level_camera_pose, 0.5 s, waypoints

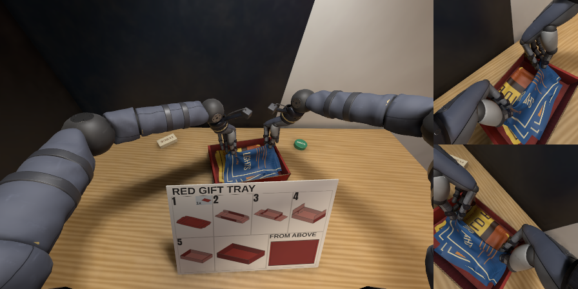R 212 531 463, -6 90 -42, -35 38 86, 1, tips 14 38 124, 22 52 126, 5 56 126, -13 47 122, -28 49 110. L 66 531 433, 21 89 -40, -25 -35 -90, 0, tips 16 -38 125, 21 -50 126, 4 -52 125, -12 -47 122, -28 -49 110. Base. Head 0 49. Camera 1439, 0 75 66, 100 0 0
R553633366494590458465538586001t500500500i500500500m500500500r500500500l500500500 L516633358521589460475465410000t500500500i500500500m500500500r500500500l500500500 B500500500 E500500

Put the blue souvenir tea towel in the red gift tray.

R552638370494590457465539585000t506534483i497477489m500488494r500500499 L515638363521589459475465410000t503465482i497521490m500509495 E500501
